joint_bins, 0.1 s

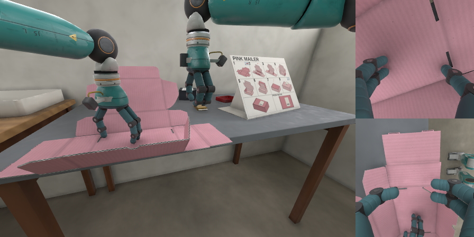R joints 93 58 -59 95 -94 97 59, 533 -179 109, 0 -1 -100, -100 3 0, 47, tips 0 -33 130, 12 32 130, -12 32 131. L joints 100 36 -75 73 -96 82 120, 569 50 19, 0 -1 -100, 49 87 -1, 90, tips 0 54 145, 12 -53 147, -12 -53 147. Torso joints 414. Base. Camera 188 -25 203, 90 -26 -35, -28 -96 0

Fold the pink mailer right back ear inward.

126 128 127 117 126 124 116 95 128 128 128 128 128 128 128 128 128 128 128 128 128 128 128 128 152 128 128 128 128 128 128 128 128 128 128 128 128 128
